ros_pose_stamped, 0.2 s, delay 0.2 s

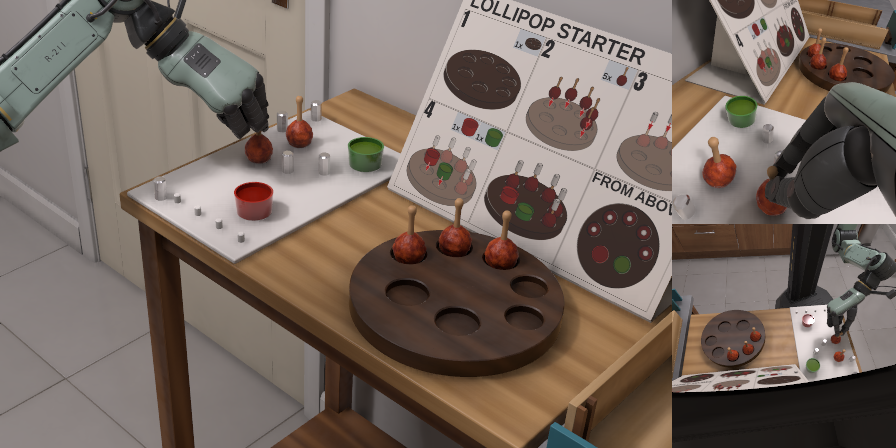R 582 -311 915, 45 -15 -88, -31 -95 0, 0, tips 19 42 149, 22 62 150, 8 52 83, -13 48 74. Camera -548 -942 1602, 76 34 -56, 42 -91 2
pose: {position: {x: 0.5819, y: -0.3105, z: 0.9154}, orientation: {x: 0.958, y: -0.153, z: 0.240, w: 0.038}}
gripper: {position: 0.0000}
thumb: {thumb_x: 0.0194, thumb_y: 0.0425, thumb_z: 0.1489}
index: {index_x: 0.0223, index_y: 0.0622, index_z: 0.1503}
middle: {middle_x: 0.0078, middle_y: 0.0524, middle_z: 0.0826}
ring: {ring_x: -0.0133, ring_y: 0.0483, ring_z: 0.0737}

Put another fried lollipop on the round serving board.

pose: {position: {x: 0.5753, y: -0.3337, z: 0.9581}, orientation: {x: 0.957, y: -0.161, z: 0.239, w: 0.040}}
thumb: {thumb_x: 0.0205, thumb_y: 0.0517, thumb_z: 0.1461}
index: {index_x: 0.0237, index_y: 0.0556, index_z: 0.1483}
middle: {middle_x: 0.0078, middle_y: 0.0524, middle_z: 0.0792}
ring: {ring_x: -0.0133, ring_y: 0.0497, ring_z: 0.0702}
